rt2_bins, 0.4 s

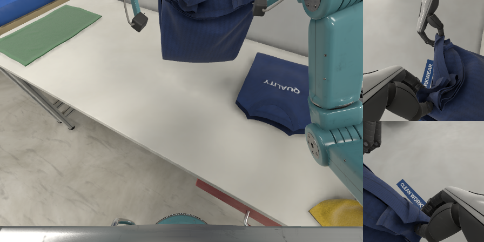R 631 -180 1166, 69 1 -72, 72 10 69, 5, tips 14 38 123, 21 58 124, 4 59 124. L 628 29 1167, 73 -6 -68, -41 76 -51, 4, tips 16 -39 123, 21 -58 124, 4 -58 124. Base. Head 0 57. Camera 146 2 1329, 54 0 -84, 0 -100 0

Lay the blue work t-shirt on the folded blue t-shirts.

0 128 128 128 128 128 128 255 128 128 128 128 128 128 128 128 128 128 128 128 128 128 128 255 128 128 128 128 128 128 128 128 128 131 121 89 128 128
